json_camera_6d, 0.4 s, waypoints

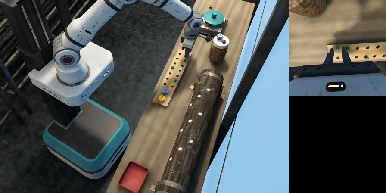R 223 -225 1507, -1 56 83, -37 77 -52, 26. Base. Camera 1161, 0 -56 -83
{"arm": {"position": [0.223, -0.225, 1.507], "rotation": [0.929, 0.312, -0.198, -0.369, 0.768, -0.524], "gripper": 0.026}, "base": [0.000, 0.000, 0.000]}

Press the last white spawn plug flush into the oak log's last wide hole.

{"arm": {"position": [0.224, -0.221, 1.513], "rotation": [0.929, 0.311, -0.199, -0.369, 0.768, -0.523], "gripper": 0.026}, "base": [0.000, 0.000, 0.000]}
